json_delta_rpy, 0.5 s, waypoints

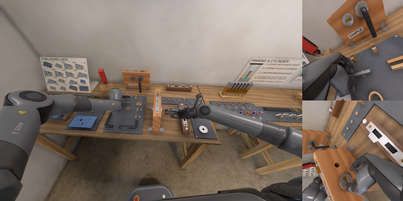R 519 -141 119, 12 99 2, 46 -4 -89, 38, tips 17 19 124, 26 74 124, 6 74 124, -13 40 66. L 717 177 10, 4 0 -100, -98 -18 -3, 0, tips 17 -35 108, 25 -55 109, 6 -44 75, -13 -41 66. Base. Camera 131 -6 612, 70 -5 -71, -7 -100 0

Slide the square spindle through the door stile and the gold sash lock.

{"right": {"position": {"x": -0.1, "y": 0.1, "z": 0.2}, "rotation": {"roll": -0.2, "pitch": -0.1, "yaw": -0.2}, "thumb": {"thumb_x": 0.0, "thumb_y": 0.0, "thumb_z": -0.2}, "index": {"index_x": 0.3, "index_y": 0.3, "index_z": 0.1}, "middle": {"middle_x": 0.0, "middle_y": -0.2, "middle_z": 0.0}, "ring": {"ring_x": -0.2, "ring_y": 0.0, "ring_z": 0.1}}, "left": {"position": {"x": 0.2, "y": 0.2, "z": 0.5}, "rotation": {"roll": -0.5, "pitch": -0.1, "yaw": 0.0}, "thumb": {"thumb_x": 0.9, "thumb_y": -5.2, "thumb_z": -2.3}, "index": {"index_x": 0.0, "index_y": 5.2, "index_z": -3.1}, "middle": {"middle_x": 0.0, "middle_y": -0.1, "middle_z": -6.4}, "ring": {"ring_x": -0.1, "ring_y": 0.0, "ring_z": -5.2}}, "base": {"forward": 0.0, "left": 0.0, "turn_left": 0.1}}
